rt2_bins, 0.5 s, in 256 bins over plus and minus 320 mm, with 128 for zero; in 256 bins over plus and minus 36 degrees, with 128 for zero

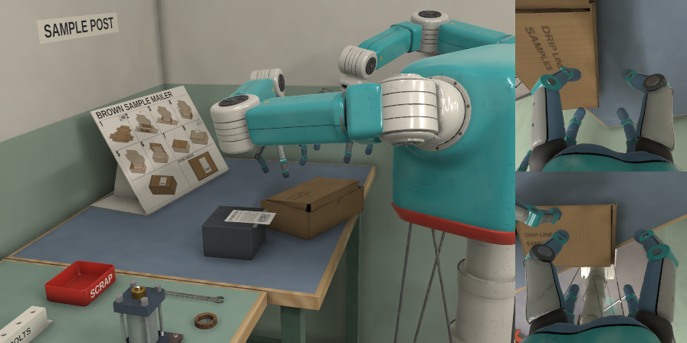R 401 -35 168, 18 2 -98, -67 -73 -14, 113, tips 0 -63 124, 63 0 123, 0 63 123, -62 0 123. L 504 68 131, 1 -24 -97, 68 71 -17, 76, tips 0 45 123, 45 0 123, 0 -45 123, -46 0 123. Base. Camera -445 1093 554, 68 -67 -30, -71 -70 -4

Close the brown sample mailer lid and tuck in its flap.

0 114 130 120 113 148 127 26 128 128 128 128 128 128 128 128 128 128 128 128 128 128 128 128 128 128 100 128 128 128 128 128 128 128 128 128 128 128 128 128 128 128
